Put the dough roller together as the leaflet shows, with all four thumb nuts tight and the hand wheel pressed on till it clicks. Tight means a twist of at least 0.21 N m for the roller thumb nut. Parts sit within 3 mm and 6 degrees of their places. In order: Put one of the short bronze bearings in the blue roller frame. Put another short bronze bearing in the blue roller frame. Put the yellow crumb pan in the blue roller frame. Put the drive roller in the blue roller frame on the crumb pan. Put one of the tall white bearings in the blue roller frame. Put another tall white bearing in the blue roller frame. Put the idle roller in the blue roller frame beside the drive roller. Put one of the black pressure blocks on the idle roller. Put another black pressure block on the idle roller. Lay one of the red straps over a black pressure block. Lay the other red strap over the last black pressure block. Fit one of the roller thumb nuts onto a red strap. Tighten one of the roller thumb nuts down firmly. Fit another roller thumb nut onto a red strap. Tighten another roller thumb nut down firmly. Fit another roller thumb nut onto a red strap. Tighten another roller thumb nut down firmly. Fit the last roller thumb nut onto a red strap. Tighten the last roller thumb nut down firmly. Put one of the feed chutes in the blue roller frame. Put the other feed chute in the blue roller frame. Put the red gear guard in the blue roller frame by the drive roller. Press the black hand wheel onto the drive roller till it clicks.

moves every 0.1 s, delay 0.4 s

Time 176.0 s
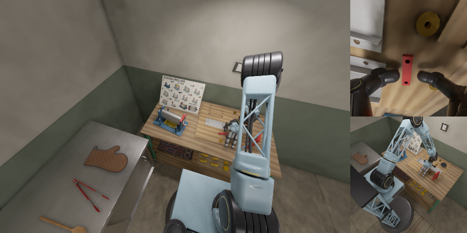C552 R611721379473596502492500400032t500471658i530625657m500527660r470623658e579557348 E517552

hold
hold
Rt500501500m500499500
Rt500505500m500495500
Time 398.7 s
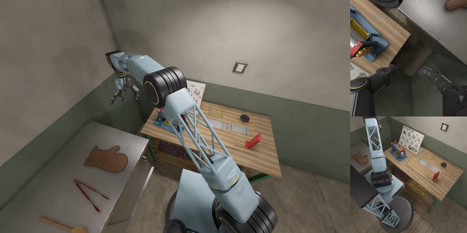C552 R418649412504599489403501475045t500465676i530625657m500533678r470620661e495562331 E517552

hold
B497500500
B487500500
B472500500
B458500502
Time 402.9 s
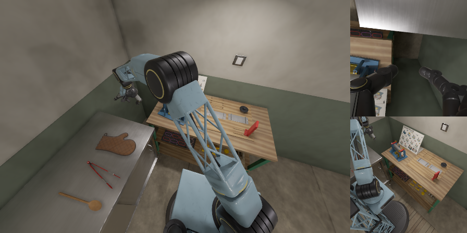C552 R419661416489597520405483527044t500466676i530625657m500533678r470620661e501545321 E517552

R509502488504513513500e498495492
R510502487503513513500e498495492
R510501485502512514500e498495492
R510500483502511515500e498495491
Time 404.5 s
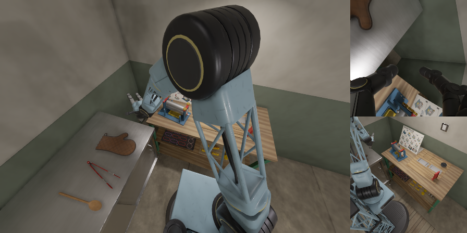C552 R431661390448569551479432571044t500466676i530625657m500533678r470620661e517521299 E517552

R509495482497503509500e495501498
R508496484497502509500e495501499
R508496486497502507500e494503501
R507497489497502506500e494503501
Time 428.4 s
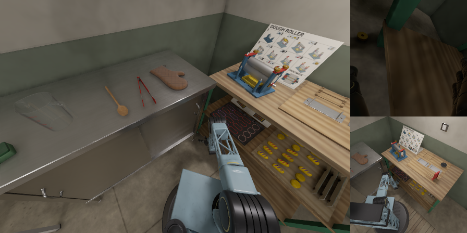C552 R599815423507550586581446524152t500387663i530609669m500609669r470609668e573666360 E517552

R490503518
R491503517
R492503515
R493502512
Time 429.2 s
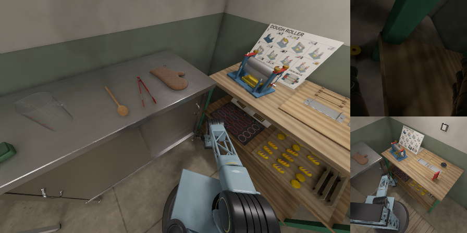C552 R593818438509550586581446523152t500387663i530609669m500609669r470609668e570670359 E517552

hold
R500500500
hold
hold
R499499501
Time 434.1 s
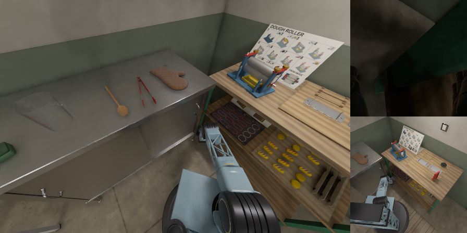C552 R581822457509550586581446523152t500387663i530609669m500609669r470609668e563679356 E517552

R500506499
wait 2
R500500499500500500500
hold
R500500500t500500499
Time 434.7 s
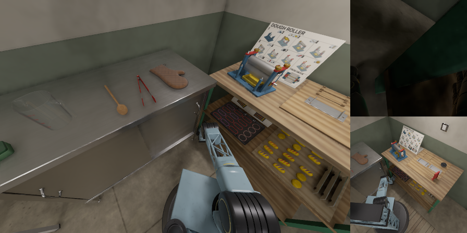C552 R581822457509550586581446523152t500387663i530609669m500609669r470609668e563678356 E517552

Rt500499499
R502500497
R504500495
R506500493
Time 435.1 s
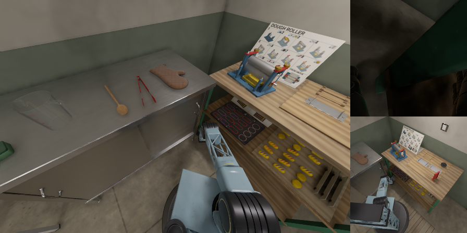C552 R581822457509550586581447523152t500388663i530609669m500609669r470609668e563678356 E517552

R506500492
R506500491t500501501
R506500491
R506500491t500502502
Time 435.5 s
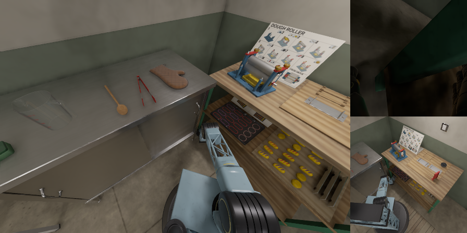C552 R581822456509550586581447523152t500387663i530609669m500609669r470609668e563678357 E517552

R506500491t500502502
R506500491
R506501491t500501500
R506500492t500498498
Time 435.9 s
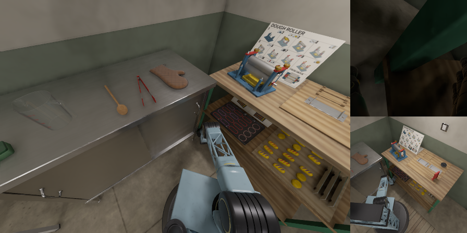C552 R584822452509550586581447523152t500388663i530609669m500609669r470609668e565677357 E517552

R507500492t500495496
R507500491t500494496
R506500491t500495496
R505500492
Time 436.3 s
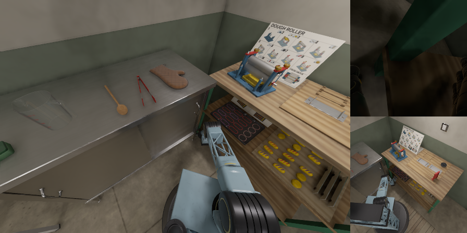C552 R587822448509550586581447523152t500390665i530609669m500609669r470609668e566676357 E517552

R506501492t500499499
R506500492t500503502
R506500492t500506505
R505500493t500507505
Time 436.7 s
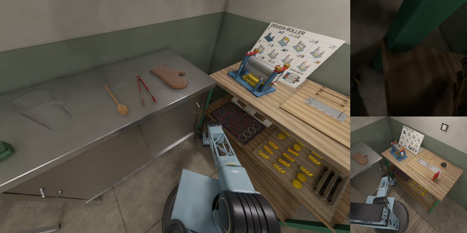C552 R589822444509550586581447523152t500385661i530609669m500609669r470609668e568675358 E517552

R504500495t500507505
hold
Rt500501500
Rt500496498
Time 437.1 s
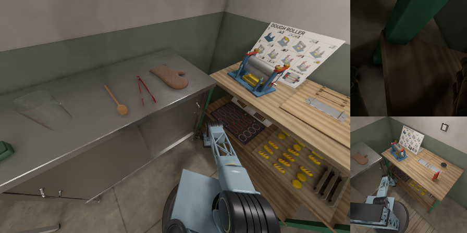C552 R592822441509550586581447523152t500387663i530609669m500609669r470609668e570675358 E517552

Rt500495497
R500500499t500496497
R501500497t500495496
R502500494t500495496
R504500490t500495496e497503500
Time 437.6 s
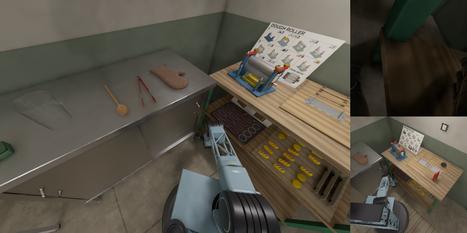C552 R592822440509550586581446523152t500391666i530609669m500609669r470609668e570674358 E517552

R504500488t500497497
R504501487t500500499
R505501487t500503502
R505501486t500504504
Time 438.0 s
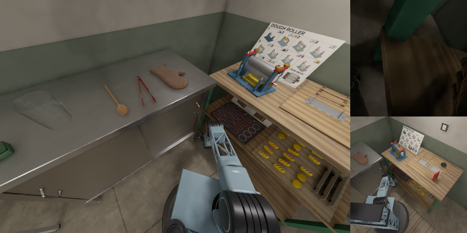C552 R593822439509550586581446523152t500386662i530609669m500609669r470609668e570674358 E517552

R504500486t500505504
R503500486t500505504
R503500487
R503500487t500499500
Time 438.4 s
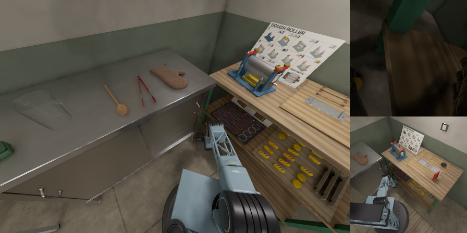C552 R594822434509550586581447523152t500386661i530609669m500609669r470609668e571673358 E517552

R503501486t500496498
R503501486t500494496
R502501486t500495496
R502500487
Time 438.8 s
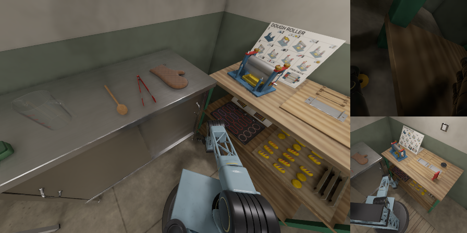C552 R596822428509550586581446523152t500390665i530609669m500609669r470609668e572673358 E517552

R502500487t500500499e496502500
R502500487t500502501e496503499
R501500487e497502499
R501500486
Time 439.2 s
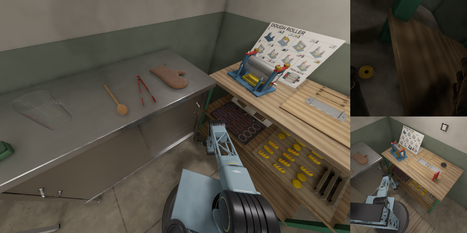C552 R597822422509550586581446523152t500386663i530609669m500609669r470609668e573673358 E517552

R500501486t500501501
R500500487
R501501487
R501500491
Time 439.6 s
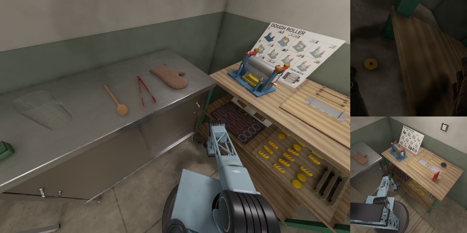C552 R598822416509550586581446523152t500386662i530609669m500609669r470609668e573673358 E517552

R500501494
R500500497
hold
hold
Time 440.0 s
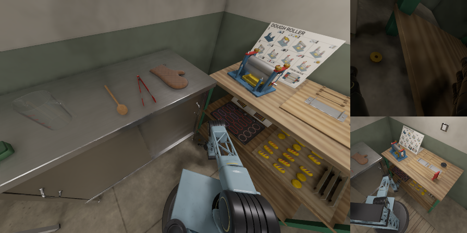C552 R598822411509550586581446523152t500387663i530609669m500609669r470609668e573673358 E517552

hold
R500499500500502500500
R500497500500503500500
R499495500500506500500
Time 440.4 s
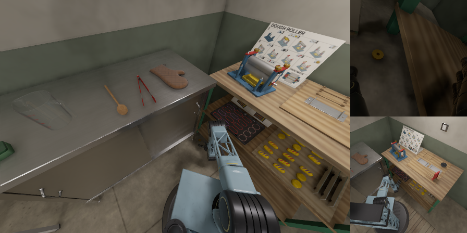C552 R598822409509550586581446523152t500387663i530609669m500609669r470609668e574673358 E517552

R499494500501508500500
R499492501501511500500
R500492502500513500500
R500492505500516500500e491490505
R502494506500518500500e491493504
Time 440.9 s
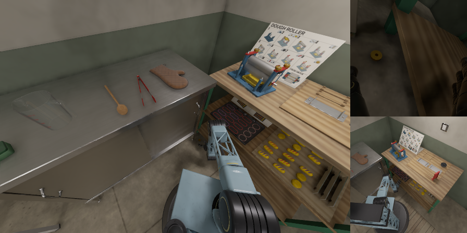C552 R598821409513550585582446519152t500387663i530609669m500609669r470609668e573672358 E517552

R503497509500519501500e493495502
R505499511500519500500
R505501512500517500500
R505501511500516500500
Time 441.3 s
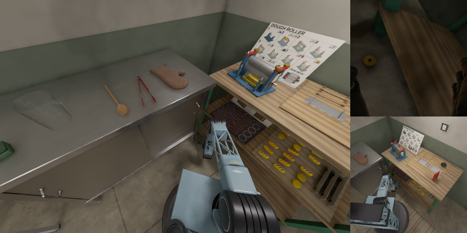C552 R598817410529550582584446503152t500387663i530609669m500609669r470609668e572667360 E517552

R505501509499514500500
R503502507499511500500
R502504505500508500500
R502506503500505500500
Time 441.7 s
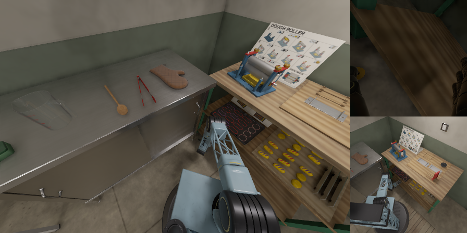C552 R601817414549550571582447480152t500387663i530609669m500609669r470609668e571666361 E517552

R501509502
R501511501
R500509500
R500505500
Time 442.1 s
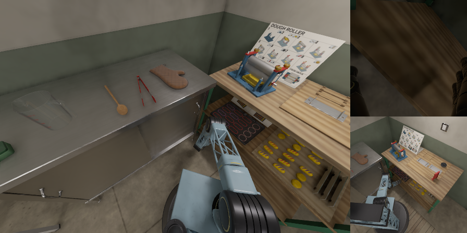C552 R603818417561550562578447467152t500387663i530609669m500609669r470609668e570668360 E517552

hold
R500501499
hold
hold
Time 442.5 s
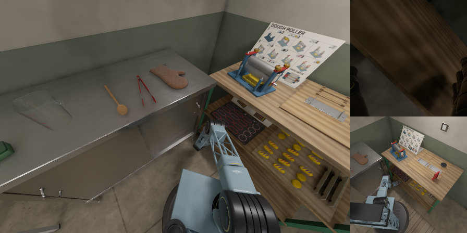C552 R603822417562550560577447465152t500387663i530609669m500609669r470609668e570672359 E517552

R500500497
R500500495
R499500492
R499500490
R499500488
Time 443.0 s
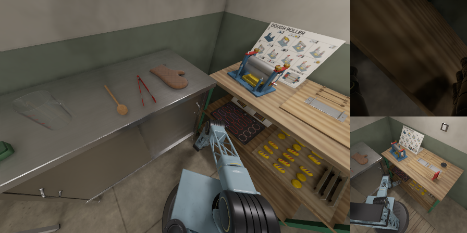C552 R603822417562550561577447465152t500387663i530609669m500609669r470609668e570673358 E517552

R499500487
R499500488
R499500488
R499500488
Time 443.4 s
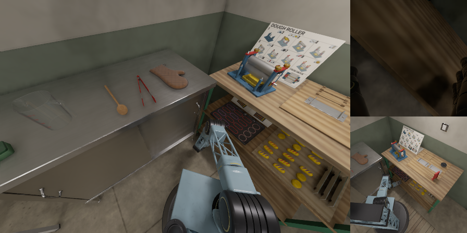C552 R603822414562550561577447465152t500387663i530609669m500609669r470609668e570672359 E517552

R498501487
R499501487
R499500488
R499500488t500500499
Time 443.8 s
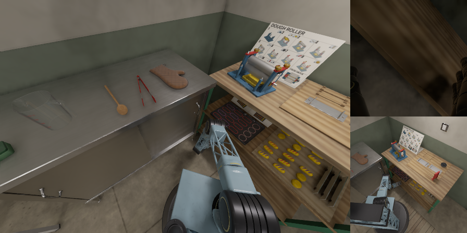C552 R602822409562550561577447465152t500387663i530609669m500609669r470609668e570672359 E517552

R499500488t500499499
R499501487
R498501487
R498500488
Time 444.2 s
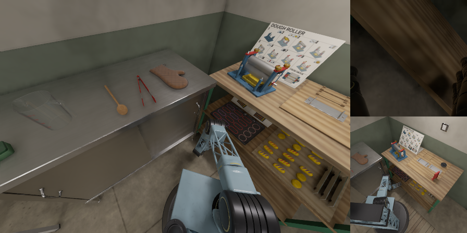C552 R602822405562550561577447465152t500387663i530609669m500609669r470609668e570672359 E517552

R499500488t500501501
R499501488
R499501488
R499500488t500501501
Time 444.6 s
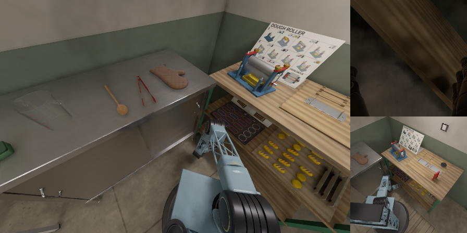C552 R601822399562550561577447465152t500387663i530609669m500609669r470609668e570672359 E517552

R499500488
R499501491
R499501495t500500499
R500501497t500499499
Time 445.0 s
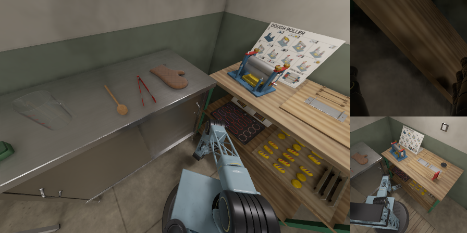C552 R600822394562550561577447465152t500388663i530609669m500609669r470609668e570672359 E517552

Rt500498498
Rt500496498
R500500500t500496498
Rt500497498
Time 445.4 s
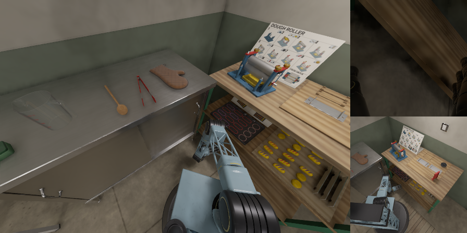C552 R600822390562550561577447465152t500389664i530609669m500609669r470609668e570673358 E517552

hold
Rt500508506i500515489m500484508r500515490
R500498500500500501500t500526514i500516488m500477509r500516489
R500495501499501502500t500529513m500477507
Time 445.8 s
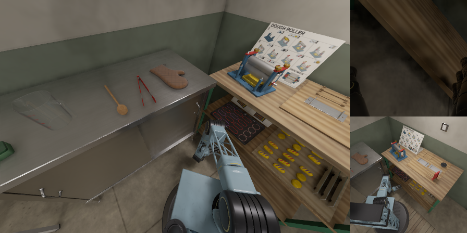C552 R600822390562550561577447465152t500385662i530609669m500609669r470609668e570673358 E517552

R500490503498502505500t500526509m500484503
R499486504497503507500t500517503i500501499m500488501e507474509
R495482500496504510500t500510501m500489500
R489481494495504512500t500506500m500489500
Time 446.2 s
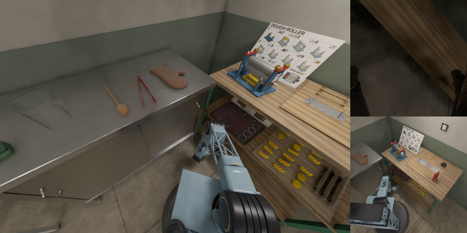C552 R600822390561551561578448465152t500393667i530621661m500596675r470621661e570672359 E517552

R485481489494505514500t500504500m500489500
R482484487493506515500t500505499m500489500
R481491490492506516500t500506499m500489500
R480499494492506516500t500509499m500489500
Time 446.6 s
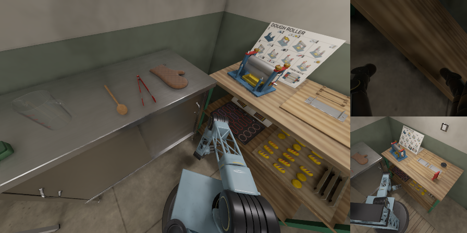C552 R599816390558559556581454464133t500420676i530624657m500576678r470625657e575661362 E517552

R481509499492506516500t500510500m500489500
R481516505493506517500t500510500m500489500
R482521508493506517500t500509500m500489500
R483523508493505516500t500509500m500489500
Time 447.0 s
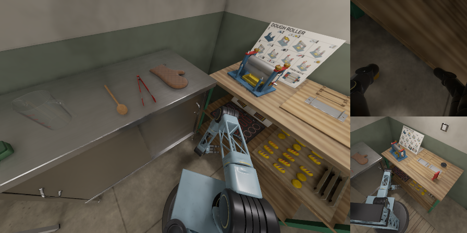C552 R592810386550573547586466461116t500425676i530625657m500564678r470625657e584645364 E517552

R484522508494504514500t500510500m500488500
R486519507495504513500t500510500m500488500
R489515505495503510500t500510500m500495500
R493512504497503508500t500510500m500495500
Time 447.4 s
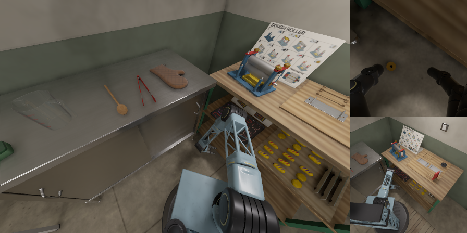C552 R582816386533589533588484455089t500436676i530625657m500549678r470625657e593644362 E517552

R495507503498502505500t500511500m500496500
R498504500499501503500t500511500
Rt500512500
R501501499t500501500i500499500m500496500
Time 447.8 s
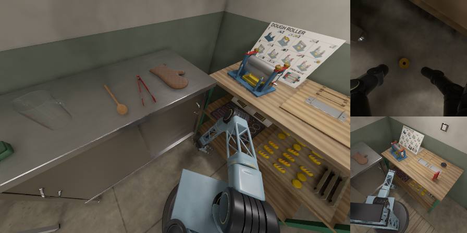C552 R576825389518595524587496450066t500447676i530625657m500536678r470625657e597648360 E517552

Rt500501500i500500499m500499500
Rt500502500i500501499m500501500
Rt500505500
Rt500505500
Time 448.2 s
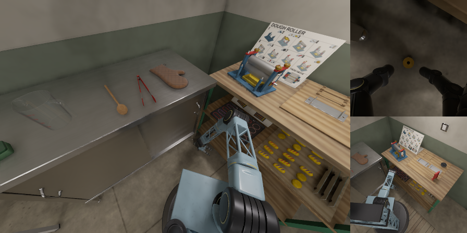C552 R574827390514597522586499448050t500459676i530625657m500533678r470625657e598649359 E517552

Rt500503499i500498502m500495499r500499501
Rt500501500i500499501m500501500r500500499
Rt500501500m500501500r500500499
R500501499r500501499
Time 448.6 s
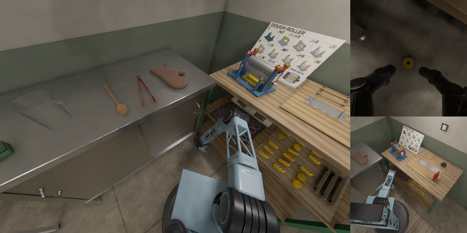C552 R574827390514597522586499449047t500462676i530625656m500532678r470625657e598649359 E517552

hold
hold
hold
R501502500
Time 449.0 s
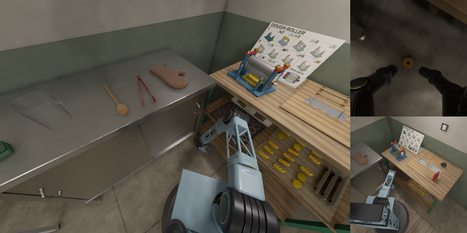C552 R574827390514597522586499449044t500465676i530624657m500532678r470624657e598649359 E517552

R501504501
R501505501
R501505502
R502505502
R502505502
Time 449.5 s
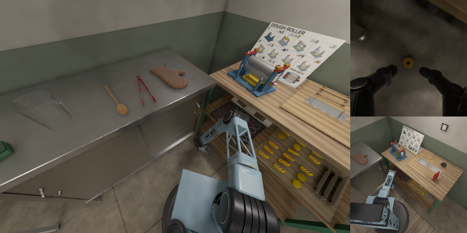C552 R574827390514597522586499449044t500465676i530624657m500532678r470625656e598649359 E517552

R501505501500500501500
R501506501
R502506501
R501506501
